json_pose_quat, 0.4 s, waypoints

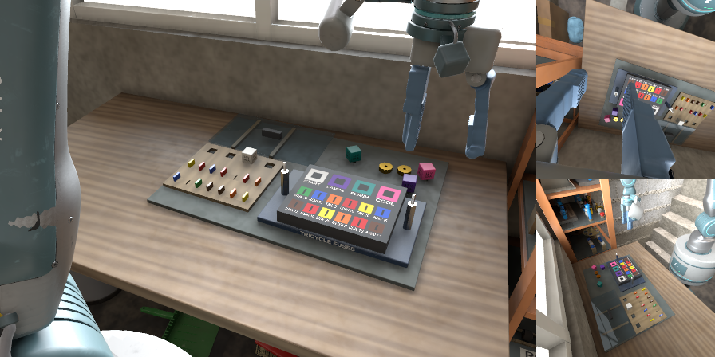R 464 -210 269, 0 0 -100, -2 100 0, 58. Base. Camera -29 -254 559, 71 37 -60, 44 -90 -4
{"arm": {"position": [0.464, -0.210, 0.269], "rotation": [0.002, 0.011, -1.000, -0.001], "gripper": 0.058}, "base": [0.000, 0.000, 0.000]}

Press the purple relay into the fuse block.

{"arm": {"position": [0.622, -0.185, 0.252], "rotation": [-0.001, 0.029, -1.000, 0.002], "gripper": 0.034}}
